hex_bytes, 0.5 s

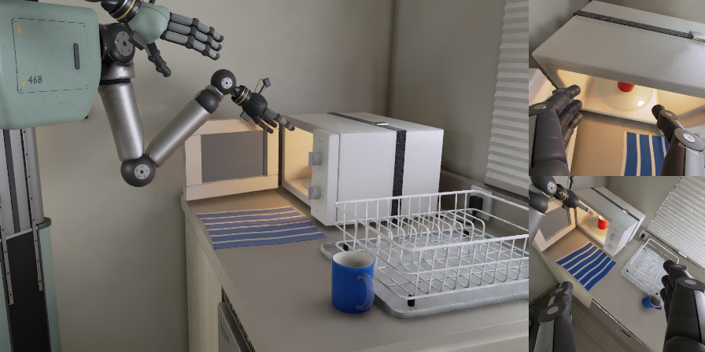R -155 3 1047, 63 57 53, 77 -35 -53, 126, tips 0 -75 145, 23 74 147, 0 74 147, -23 74 147. L 53 212 1583, 75 59 29, 40 -6 -91, 103, tips 0 62 145, 23 -60 147, 0 -59 147, -23 -60 147. Camera 466, 0 23 97, 100 -1 0

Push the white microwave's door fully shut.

8017FF8008008008000008008008008008008008008008008008008009614434828A771B6492CD800800800800800800800800800800800800
